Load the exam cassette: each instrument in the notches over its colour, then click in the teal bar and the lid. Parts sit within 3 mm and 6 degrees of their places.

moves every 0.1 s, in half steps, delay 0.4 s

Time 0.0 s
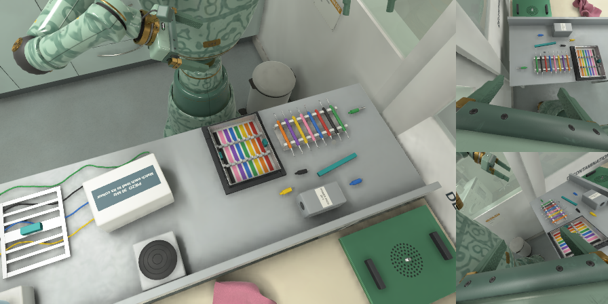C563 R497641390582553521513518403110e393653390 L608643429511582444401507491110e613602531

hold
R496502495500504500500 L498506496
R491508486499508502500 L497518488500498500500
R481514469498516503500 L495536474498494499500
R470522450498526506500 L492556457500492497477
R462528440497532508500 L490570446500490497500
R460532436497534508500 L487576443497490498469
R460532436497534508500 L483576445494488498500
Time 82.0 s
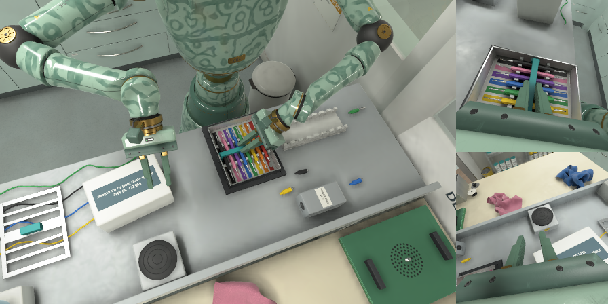C563 R473671312516567427402500479030e397634379 L527712358434571476466500594013e614653418

L500500503500500500510
L500500503500500500507
hold
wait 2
L500500500
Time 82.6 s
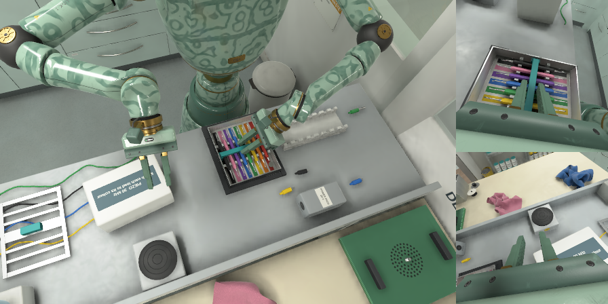C563 R473671312516567427402500479030e397634379 L526712358434571476466500594023e614653418

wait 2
R488504498500506500500 L500484500
R473508495501512498500 L504464501
R452516492501522498500 L524444496
R436520489503530500500 L548432493
R428524487503534500500 L570434488500498500500
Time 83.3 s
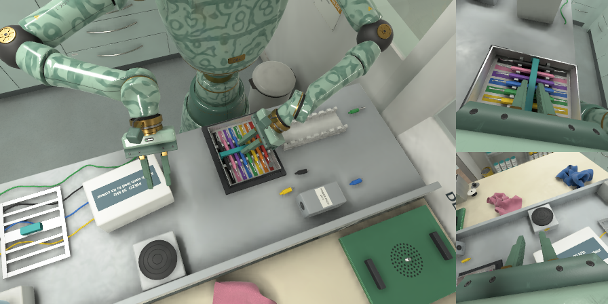C563 R473671312516567427402500479030e397634379 L527712358434571476466500594020e614652418

R425524487504536498500 L587444483
R425524487504538498500 L595450483500498500500
R423524486503538500500 L598454482500498500505
R422524487503536500500 L598460482500498500500
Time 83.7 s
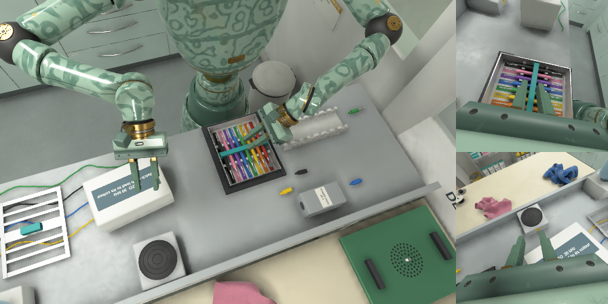C563 R466674311508568427400501491030e395633381 L530703358435572476465500594020e619646419

R422524487504536498500 L599462481500498500505
R425524487504538498500 L601464482500498500500
R425522487503538500500 L602466480500498500505
R425524487503536500500 L602468480500498500500
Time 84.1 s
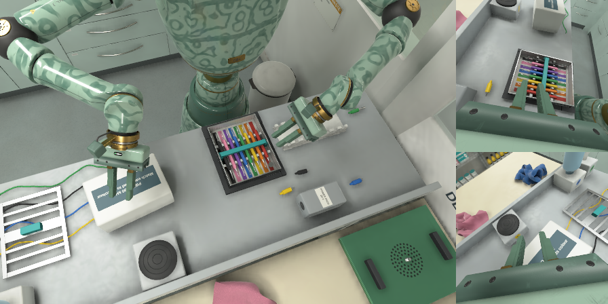C563 R447680308486570430402502522030e393632383 L552690354435571474464500593025e629639426

R424524489504536498500 L601470482500498500505
R424526489504536498500 L598472482500496500500
R425526487504536498500 L589478483
R425526487503536500500 L567486488
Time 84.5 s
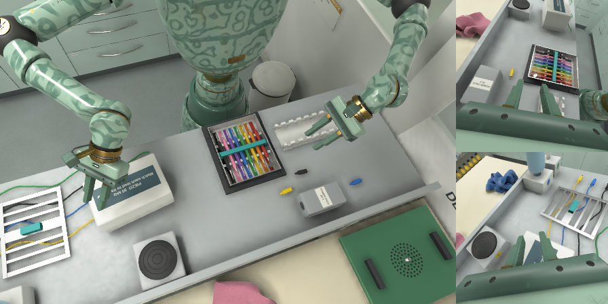C563 R430685305469572438412503548030e393632384 L574682350435571473462500593035e634635432

R424528489503536500500 L540492492
R424530489503536500500 L518496497
R426530488503536500500
R431530489501534498500
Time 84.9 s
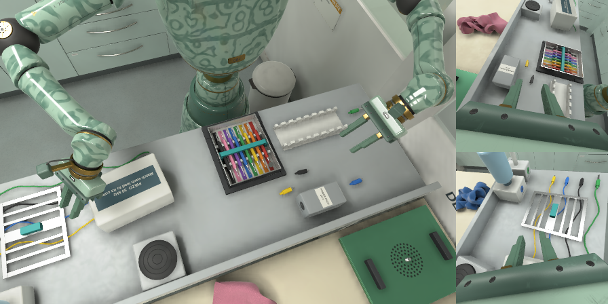C563 R416690302456574449426502567030e394634383 L592676346435571472460500592040e635632433

R436530489501530498500
R452522492501522498500
R473514495501514498500
R488506498500506500500
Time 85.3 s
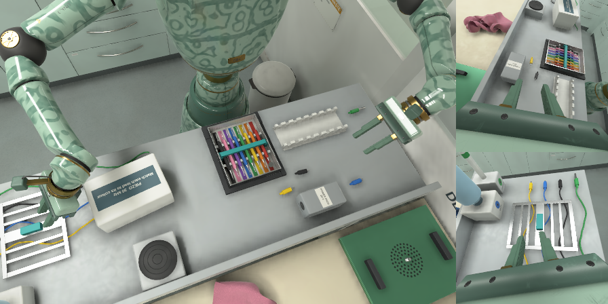C563 R397698299444576466450501586030e397638380 L600675345435571472460500592040e635631432

hold
hold
R500498500500500500500
hold
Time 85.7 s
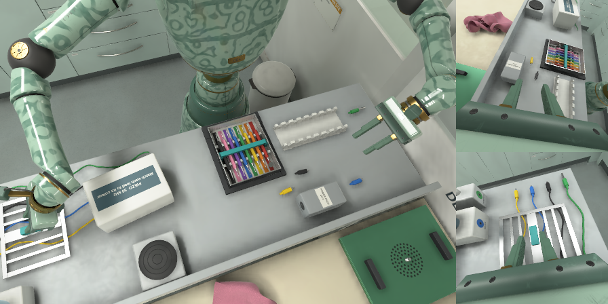C563 R387703298440577478466500594030e401641377 L600675345435571472460500592040e635631432

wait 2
R491510498
R483524496
R479536493
R479542493500502500500e516512490
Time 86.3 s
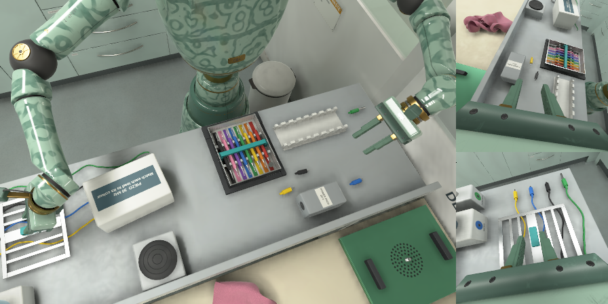C563 R386703297440577478467500594030e401641377 L600675345435571472460500592040e635631432

R487536497
R496522499
R500512503
hold
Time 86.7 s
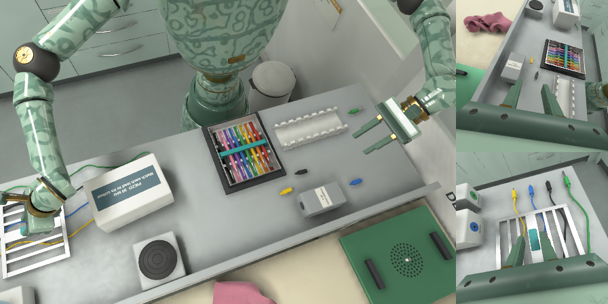C563 R383708296440577479467500594030e403643376 L600675345435571472460500592040e635631432

hold
R500498500
R500498500500500500470
hold
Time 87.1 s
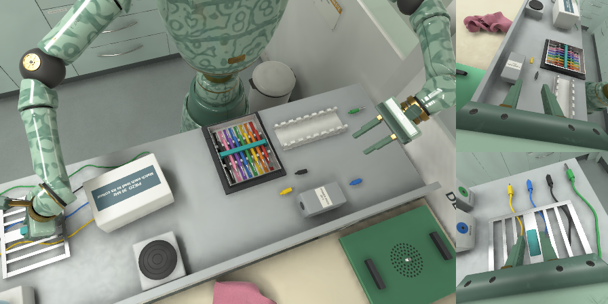C563 R382714296439577479467500595030e405645374 L600675345435571472460500592040e635631432

hold
hold
hold
hold
R500482500
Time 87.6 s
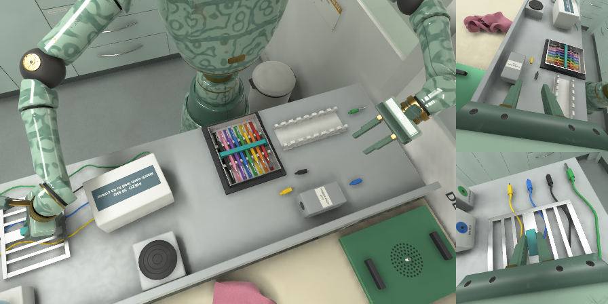C563 R382714296439577479467500595019e405645374 L600675345435571472460500592040e635631432

R500462500
R499432502
R501408506
R517404517
R535410529
R559424536
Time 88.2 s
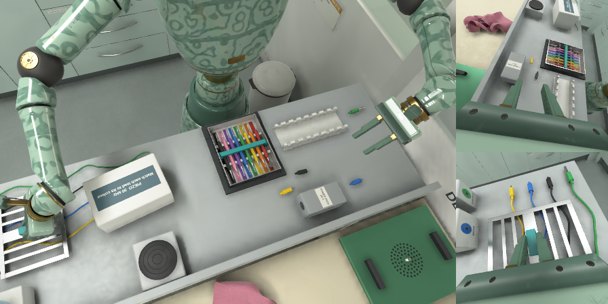C563 R382712296439577479467500594019e404644375 L600675345435571472460500592040e635631432

R576438537500500500500
R587450536
R593458535
R597466534
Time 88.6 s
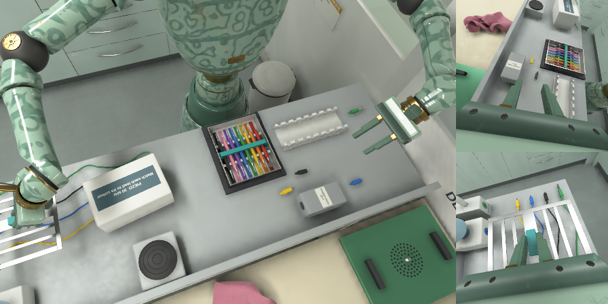C563 R386691299440577479467500594019e398636379 L600675345435571472460500592040e635631432

R598470532
R601476532
R601480532501500498500e536492462
R603482533e540472458
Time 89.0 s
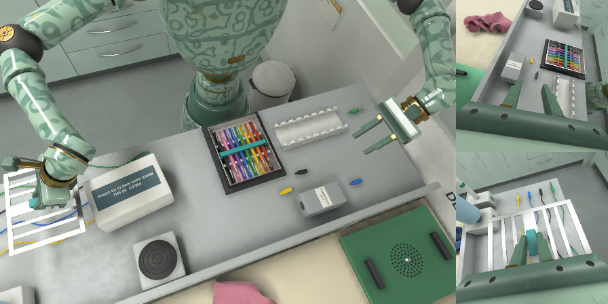C563 R401681306440577478467501594019e397633379 L600675345435571472460500592040e635631432

R603486533498500499500e545456455
R601490534e551446454
R603492536e562442453
R603496536e575438453
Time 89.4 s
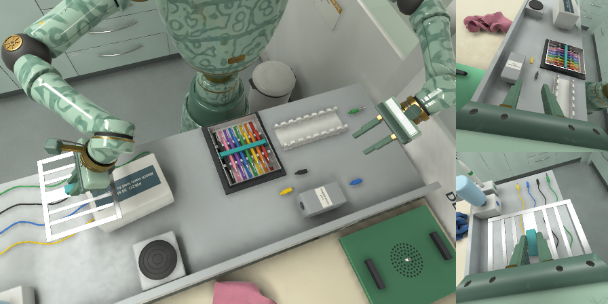C563 R425675313440577479467500594019e403633372 L600675345435571472460500592040e635631432

R600500536e581438458
R599504538e587450463
R599506538e594462468
R599512538e597474474
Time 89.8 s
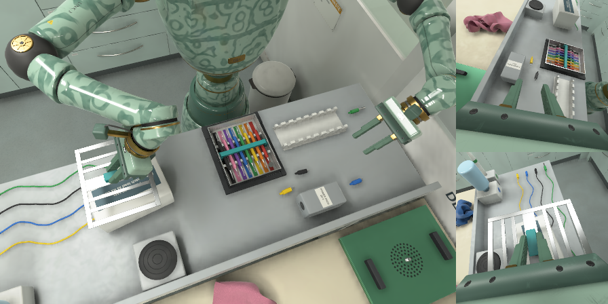C563 R444673319441577478467502594019e414623362 L600675345435571472460500592040e635631432

R599514538
R596520541500498497500
R595526542
R592530542
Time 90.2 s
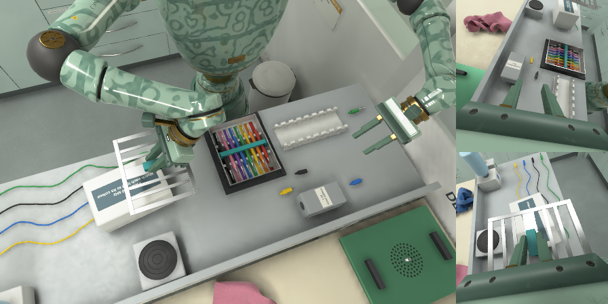C563 R469674328441577478467501594019e433612354 L600675345435571472460500592040e635631432

R591534544e592528501
R588540544e590534507
R585546545e588538513
R580552545
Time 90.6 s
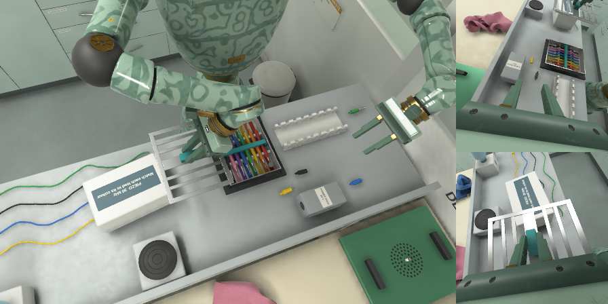C563 R490679336441578478466501594019e454611351 L600675345435571472460500592040e635631432

R575556547500498497500
R564556545
R553554539
R538544529500500497500
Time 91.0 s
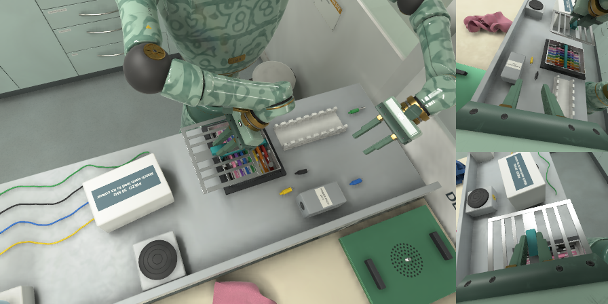C563 R507686345441578478466501594019e475617353 L600675345435571472460500592040e635631432

R525530520
R511516512
R503504505
hold
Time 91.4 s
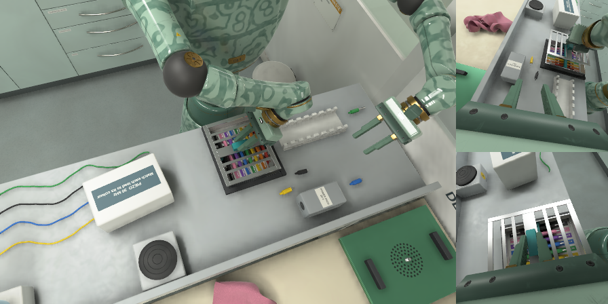C563 R524700355442578478466501594019e490627358 L600675345435571472460500592040e635631432

hold
hold
hold
hold
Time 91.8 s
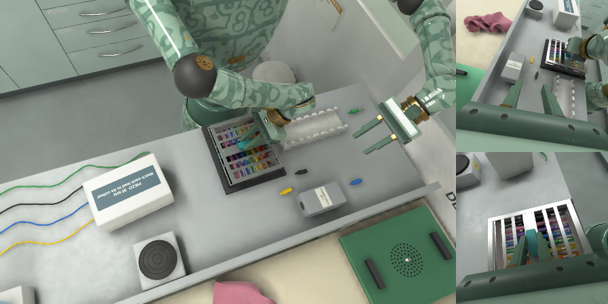C563 R527704358443579478466502594019e494630360 L600675345435571472460500592040e635631432

R496504502
R493510502
R495510503
R497506503
R497502503
R496500502
R493500502
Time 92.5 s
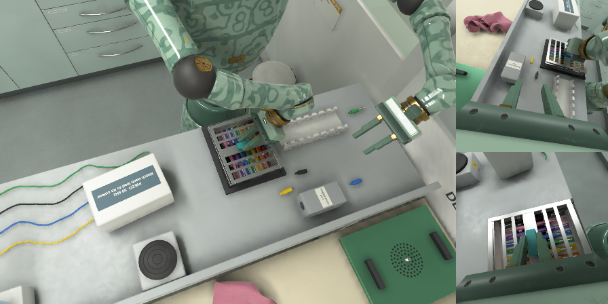C563 R526706358443579478466502594019e493631360 L600675345435571472460500592040e635631432

R493500502
R496502502502500501500
R499504502501500506500
R500506500501500506500
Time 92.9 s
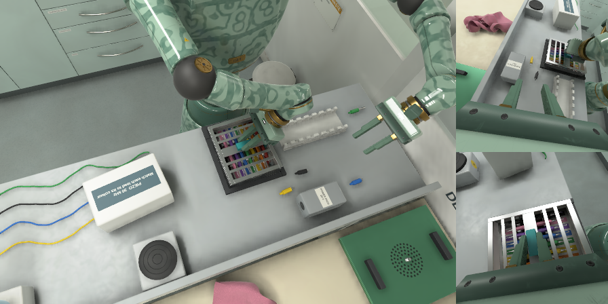C563 R526707359443579478466502594019e493632360 L600675345435571472460500592040e635631432

R500506500
hold
hold
hold
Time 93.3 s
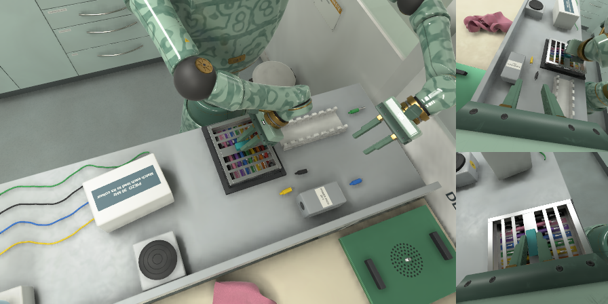C563 R525707359441578478466500594019e493632360 L600675345435571472460500592040e635631432

hold
R500506500
R500510500
R500514500
R499518502
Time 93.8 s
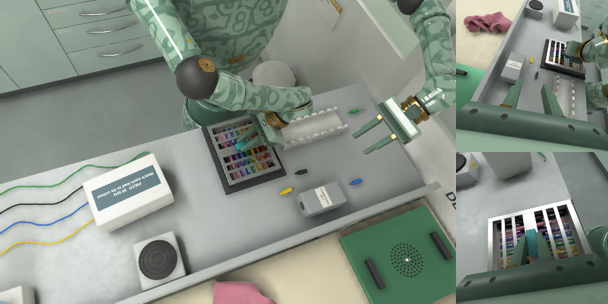C563 R525708359440577478466500594019e494633361 L600675345435571472460500592040e635631432

R499522502
R499526502501500498500
hold
hold
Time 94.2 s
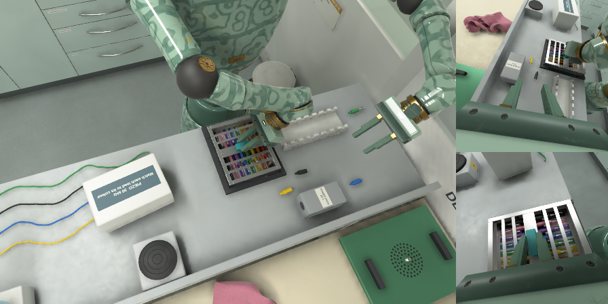C563 R525708359440577478466500594019e495633361 L600675345435571472460500592040e635631432

hold
hold
R498516499
R498506499
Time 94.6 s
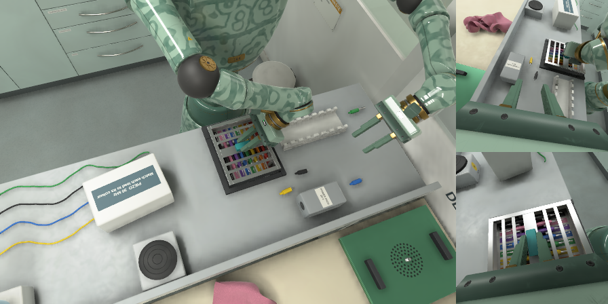C563 R525708359439576478466500594019e495634362 L600675346435571472460500592040e635631432

R500500500
R500496500
R500494500
hold
hold
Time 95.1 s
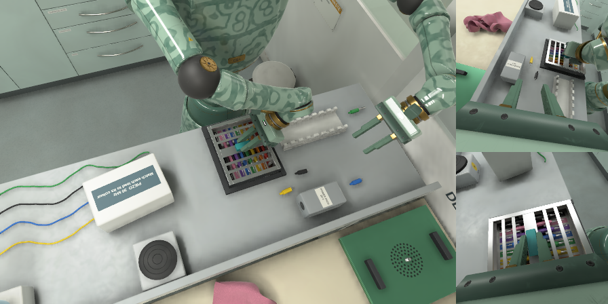C563 R525708359439576478466500594019e496633362 L600675345435571472460500592040e635631432

hold
hold
R500498503
R499500502500500500510
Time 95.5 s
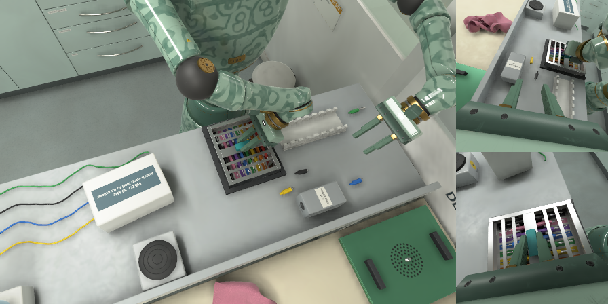C563 R525708358440577479466500594019e494633361 L600675345435571472460500592040e635631432

R499500502500500500508
hold
hold
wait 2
R499482502e495494496
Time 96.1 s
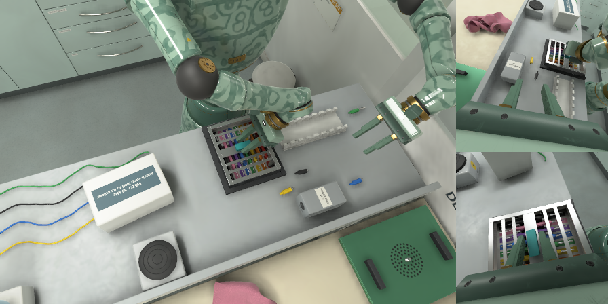C563 R525708359440577478466500594027e495633361 L600675345435571472460500592040e635631432

R499460502
R497432503
R495410506500500500533
R491400508
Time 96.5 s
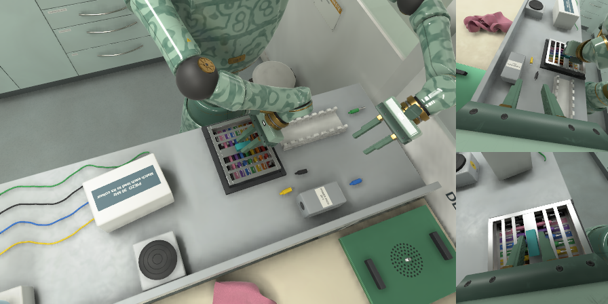C563 R525708359440577479466500594027e494633361 L600675345435571472460500592040e635631432

R490404510
R491428508
R495456506e493468502
R497478503
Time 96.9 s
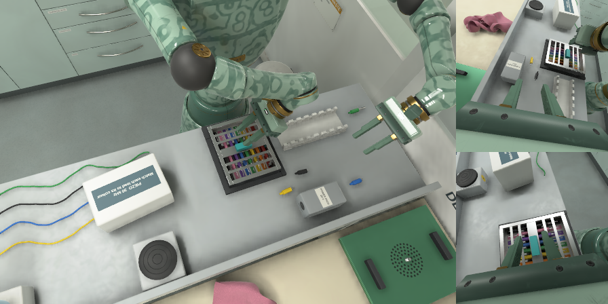C563 R525692359441577478466500594054e493622359 L600675345435571472460500592040e635631432

hold
hold
hold
hold
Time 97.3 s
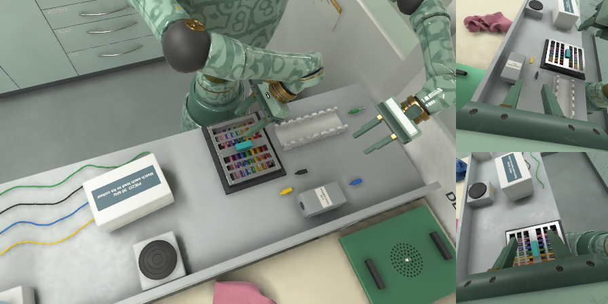C563 R523678361441577478466500594060e491608359 L600675345435571472460500592040e635631432

hold
hold
hold
hold
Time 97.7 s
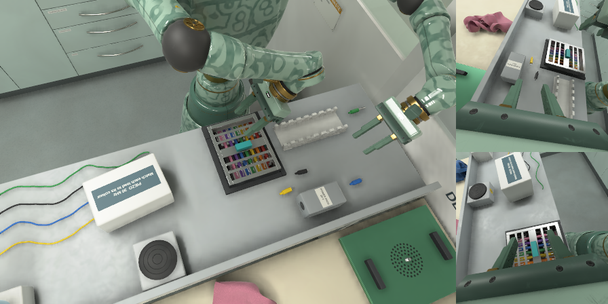C563 R523678361440577478466500594060e491608359 L600675345435571472460500592040e635631432

hold
hold
hold
hold
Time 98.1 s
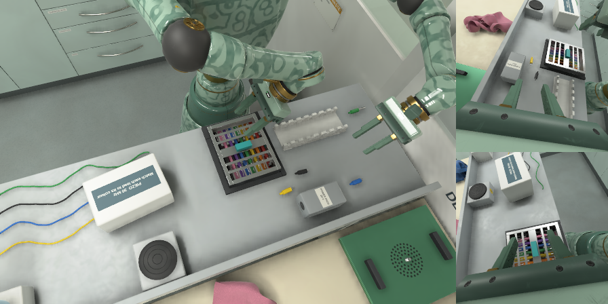C563 R523678361440577478466500594060e491608359 L600675345435571472460500592040e635631432

done
